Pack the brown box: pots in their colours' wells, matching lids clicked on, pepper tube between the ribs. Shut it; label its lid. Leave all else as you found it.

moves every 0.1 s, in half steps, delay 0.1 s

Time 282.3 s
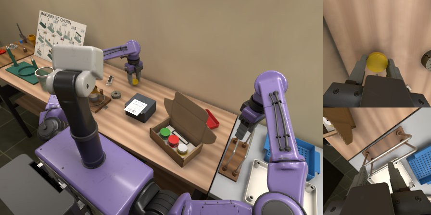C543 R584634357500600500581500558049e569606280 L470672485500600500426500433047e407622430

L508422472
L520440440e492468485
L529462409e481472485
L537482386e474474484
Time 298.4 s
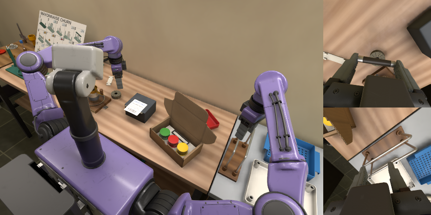C543 R584634357500600500581500558049e569606280 L456658457507600504519503402085e378610416

L578470394499482493500e531460484
L582476396501482494500e540466492
L587482399501482494500e549464492
L592488401502484492500
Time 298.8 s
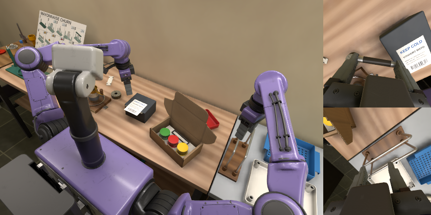C543 R584634357500600500581500558049e569606280 L472652436511599507532504405085e386602412

L597494404502484492500
L598498407502484492500
L600498408500482491500e586456470
L602498409500482491500e586462468
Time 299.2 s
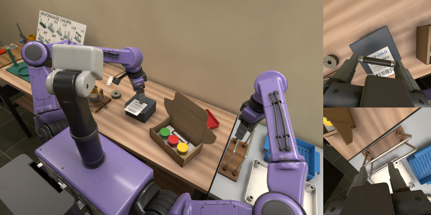C543 R584634357500600500581500558049e569606280 L488651420513599510541504409085e399592407

L602500409500482491500e592466462
L602500409502482492500e594468454
L600500408502484492500e595472448
L600500408502484492500e595478444
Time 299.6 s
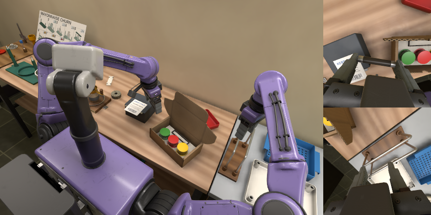C543 R584634358500600500581500558049e569606280 L506651405516598513552503414085e416586400

L600500408503484490500e596486437
L598510411503482490500e595494435
L595524414503480490500e591502435
L576544432500482491500
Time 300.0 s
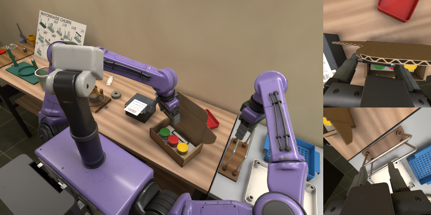C543 R584634357500600500581500558049e569606280 L523652389519597517561502420085e433585389

L548558455500484491500
L524552481
L507532495
hold
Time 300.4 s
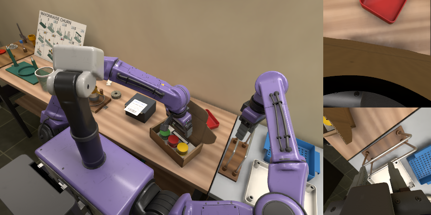C543 R585634357500600500581500558049e569606280 L532661382521596520567500426085e440586384

hold
hold
L505516503
L508534506
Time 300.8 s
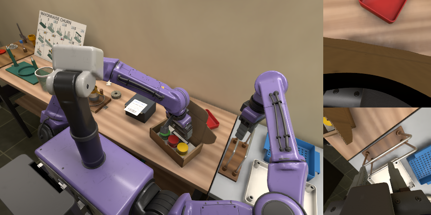C543 R584634357500600500581500558049e569606280 L532661382522596519567500426085e440586384

L510544507
L508540506
L504532505
L501526503
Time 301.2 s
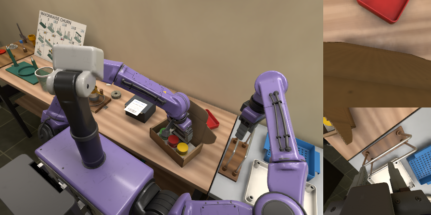C543 R584634357500600500581500558049e569606280 L534668383521596519567500426085e443587384

L500524500
L500522500
L500516500
hold
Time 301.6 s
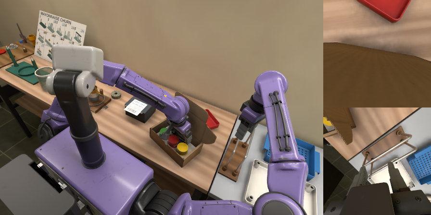C543 R584634357500600500581500558049e569606280 L534673383522596519567500426085e445588384

hold
hold
L500500500500500500509
hold
hold
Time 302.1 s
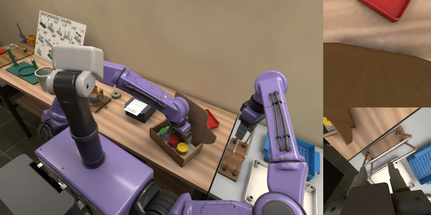C543 R584634357500600500581500558049e569606280 L534673383522596519567500426094e445588384

hold
L500496500
L500480500e495498506
L498460499e486494506
L488434498e471486503
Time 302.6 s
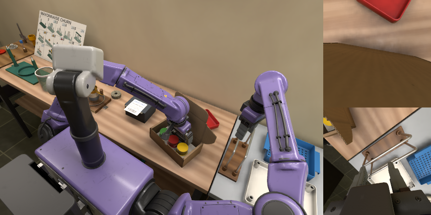C543 R584634357500600500581500558049e569606280 L534670383522596519567500426094e444588385

L475420500e458480503
L447430520497500505500e440480520
L421452542493500510500
L401476563489500512500
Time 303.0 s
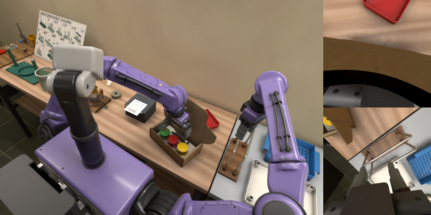C543 R584634357500600500581500558049e569606280 L528659385521596519567500426094e438585385

L397486572488500514500
L398488578488500514500e417506556
L405486581488500514500e424512555
L416486591487500516500e435520554
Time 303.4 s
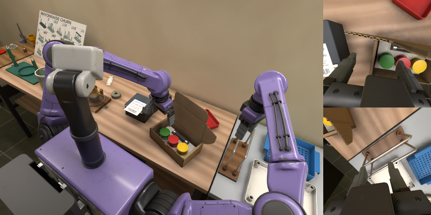C543 R584634357500600500581500558049e569606280 L508656399513599511567499426094e419585397

L428486600487500516500e451522547
L443486608489500517500e471526543
L458486611490500515500
L471486598492500511500
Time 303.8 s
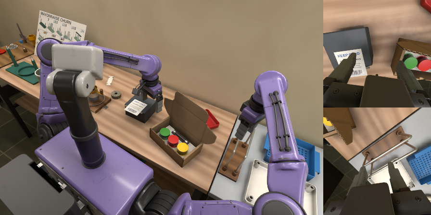C543 R584634357500600500581500558049e569606280 L497653417504600503567500426094e412589405

L482490577493498510500
L489494546
L496498521
hold
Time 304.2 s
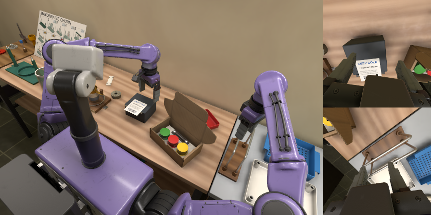C543 R584634358500600500581500558049e569606280 L495651427500600499567500426094e413591407

hold
hold
B499500500
B491500503
B477500509
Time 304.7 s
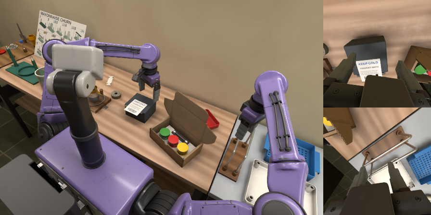C543 R584634357500600500581500558049e569606279 L495651427500600500567500426094e413591407

B461499517
B449499524
R491494495 B442498526
B441498525
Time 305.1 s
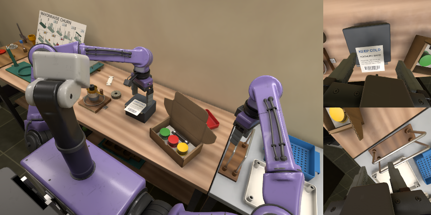C543 R576634350500600500580500561049e563606272 L484651417500600500570500428094e403591395

B447498523
L501502503 B458499517
R504502502 L503502504 B473499511
B489499503
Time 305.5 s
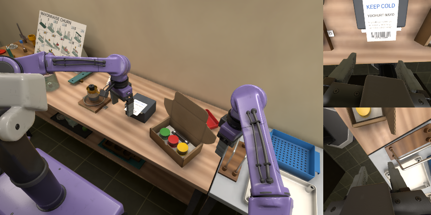C543 R561633338500600500576499565049e553606260 L466651400500600500574500432094e387591374

B499499487
B502499467
R505502498 L504500500 B501499447
L504496493500502500500 B500499436
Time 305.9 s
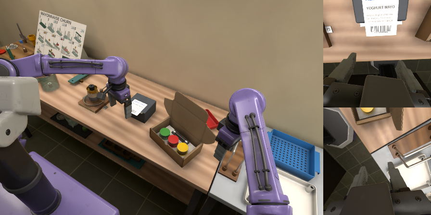C543 R562634332500600499578500562049e550606250 L469652397500600499571500429094e391591374

R500498491 B499499432
L501500498 B499499437
B500499448
B501499464
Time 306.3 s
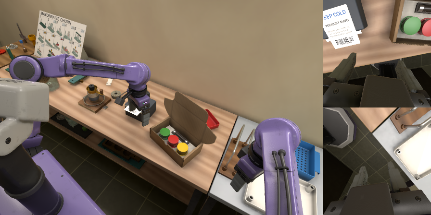C543 R569634306500600500588500547049e543606229 L490651387500600500556500417094e408591380

L497500501
R498500504 L496500503
hold
R498498504
